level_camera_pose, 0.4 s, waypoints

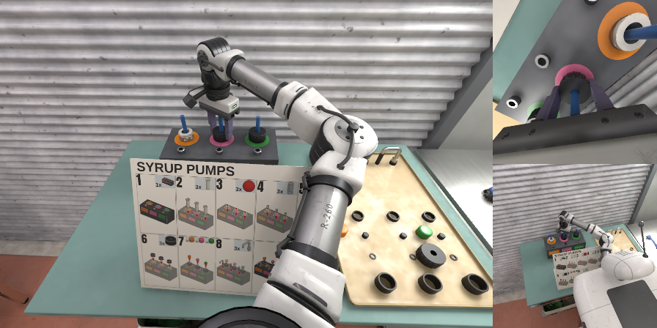R -77 410 570, 0 100 1, -80 -1 60, 51. Base. Camera 567, 0 69 72, 100 0 0
R481602392500600501420499560051 B500500500

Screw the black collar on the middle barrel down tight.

R481602392500600501455499589041
